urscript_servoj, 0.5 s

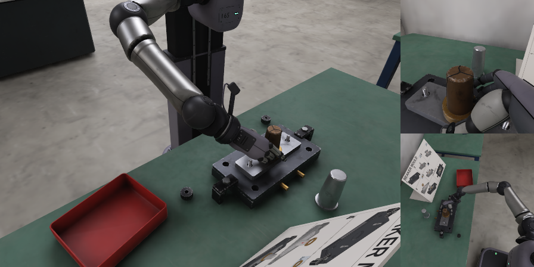R joints 86 59 70 73 -22 -36 -22, 585 -205 60, -10 71 -70, 99 14 0, 47, tips 13 -1 104, 13 80 105, 6 37 62, -8 34 55. Torso joints 751. Base. Camera 923 -602 515, -66 40 -64, 52 86 1
servoj([1.5070, 1.0266, 1.2235, 1.2668, -0.3766, -0.6243, -0.3910])
rq_move(107)
set_thumb([0.013, -0.001, 0.104])
set_index([0.013, 0.080, 0.105])
set_middle([0.006, 0.037, 0.062])
set_ring([-0.008, 0.034, 0.055])
set_torso([0.751])
set_base([0.000, 0.000, 0.0000])

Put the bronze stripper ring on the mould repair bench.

servoj([1.5078, 1.0268, 1.2227, 1.2674, -0.3768, -0.6243, -0.3904])
rq_move(195)
set_thumb([0.012, 0.011, 0.105])
set_index([0.013, 0.064, 0.105])
set_ring([-0.009, 0.034, 0.055])
set_base([0.000, 0.000, -0.0004])
